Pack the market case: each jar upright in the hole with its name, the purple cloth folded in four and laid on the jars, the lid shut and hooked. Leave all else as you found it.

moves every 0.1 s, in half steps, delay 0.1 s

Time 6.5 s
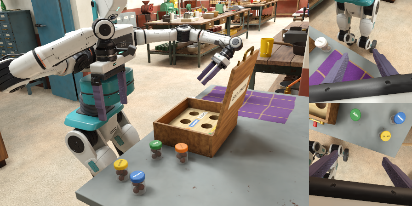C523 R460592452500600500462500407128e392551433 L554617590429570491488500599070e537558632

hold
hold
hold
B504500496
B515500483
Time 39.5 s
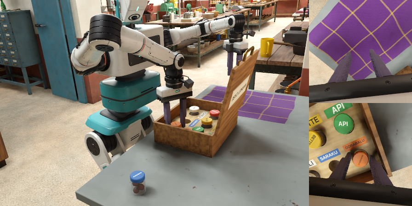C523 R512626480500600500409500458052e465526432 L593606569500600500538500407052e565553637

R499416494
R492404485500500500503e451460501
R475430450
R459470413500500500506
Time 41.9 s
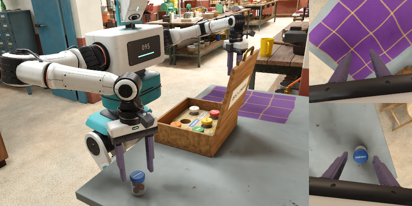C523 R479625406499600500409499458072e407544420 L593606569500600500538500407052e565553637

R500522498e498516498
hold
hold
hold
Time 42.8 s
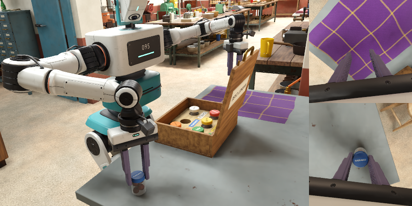C523 R479628406500600500409500458043e407547420 L593606569500600500538500407052e565553637

R502446500
R500414500
R501394504
R513394524e510466503
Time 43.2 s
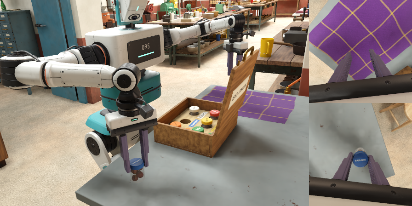C523 R479614406500600500409500458043e406545421 L593606569500600500538500407052e565553637

R525410550e524460502
R539446579e533464499
R550482599e543468496
R554500607e553470496
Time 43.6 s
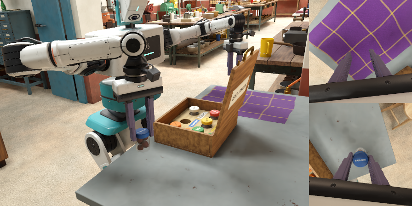C523 R486598419499600499409499458043e410538421 L593606569500600500538500407052e565553637

R554504609e563468499
R554504609e570466503
R556504610e578466506
R556504610e587466513
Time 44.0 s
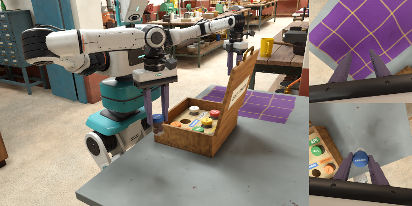C523 R497599443499600499409499458043e424530421 L593606569500600500538500407052e565553637

R556504612e592468520
R556504612e595468529
R556504610
R556504610
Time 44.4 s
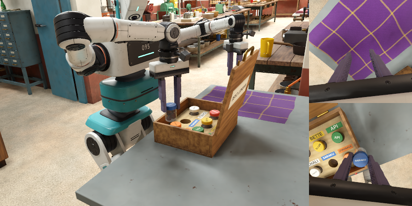C523 R509599467499600499409499458043e445522426 L593606569500600500538500407052e565553637

R556506610
R554514607e592488559
R550524599e584494559
R534536566e559506539
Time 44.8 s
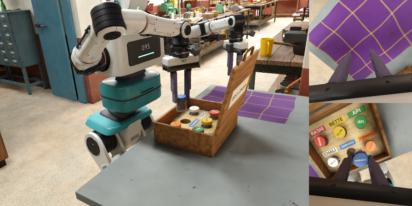C523 R520602491499600499409498458043e467519437 L593606569500600500538500407052e565553637

R520542531
R507528509
hold
R502500500
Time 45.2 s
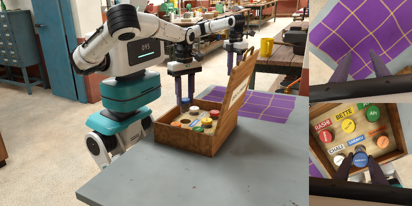C523 R524608497499600500409499458043e476520443 L593606569500600500538500407052e565553637

hold
R500504500
R500518500
R500532500
R500542500
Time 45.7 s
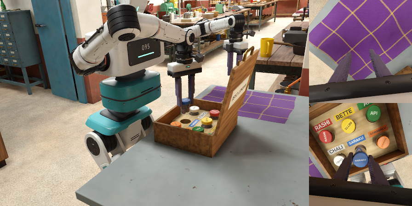C523 R524610497500600500409500458043e477521443 L593606569500600500538500407052e565553637

R500546500
R500546500
R500542500
R500536500
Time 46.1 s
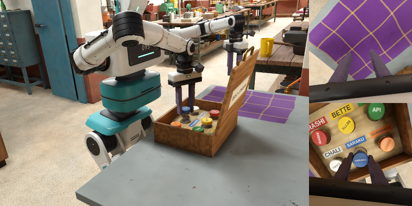C523 R524620497499600500409499458043e480526443 L593606569500600500538500407052e565553637

R500532500500500498510
R500520500
hold
R500500500
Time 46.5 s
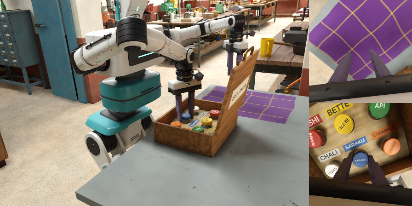C523 R524626497500600500409500458043e482529443 L593606569500600500538500407052e565553637

R500500500
hold
hold
hold
R500478500e493482503
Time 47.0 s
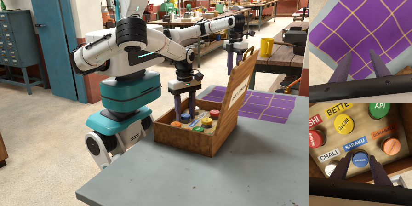C523 R524626497500600500409500458053e482529443 L593606569500600500538500407052e565553637

R500454500
R500428500
R500414500
R500426500
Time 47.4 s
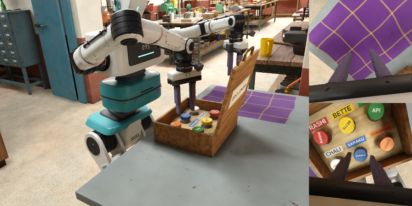C523 R524615497501600500409501458053e479524443 L593606569500600500538500407052e565553637

R500450500
R500474500
hold
hold
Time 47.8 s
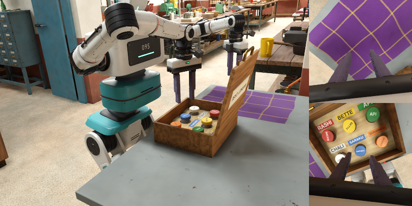C523 R524605497500600500409500458053e475520443 L593606569500600500538500407052e565553637

hold
B496500500
B486500500
B472500500
B458500500
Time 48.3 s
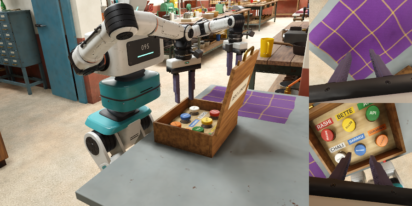C523 R523605498500600500409500458053e473520444 L592606570500600500538501407052e563553638

B448500500
B442500500
B441500500
B444500500
